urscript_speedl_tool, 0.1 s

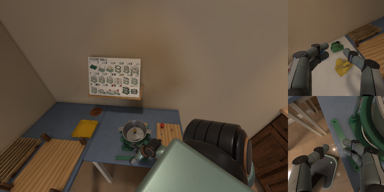R -76 775 298, -54 83 13, 41 12 90, 30, tips 0 -25 145, 12 23 147, -12 23 146. L -585 532 -56, -91 34 23, 36 39 85, 32, tips 0 25 145, 12 -24 147, -12 -24 147. Base. Head -48 40. Camera 896, 0 64 77, 100 0 0

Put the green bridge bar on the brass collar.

speedl(in_tool([-0.068, 0.026, 0.153, -0.49, 0.26, 0.62]), a=5) # right
rq_move(192) # right
set_thumb([0.000, 0.000, 0.000]) # right
set_index([0.000, 0.000, 0.000]) # right
set_middle([0.000, 0.000, 0.000]) # right
speedl(in_tool([-0.002, -0.003, 0.001, 0.00, 0.00, 0.00]), a=5) # left
rq_move(189) # left
set_thumb([0.000, 0.000, 0.000]) # left
set_index([0.000, 0.000, 0.000]) # left
set_middle([0.000, 0.000, 0.000]) # left
set_base([0.000, 0.000, 0.00])
set_head([0.00, 0.00])
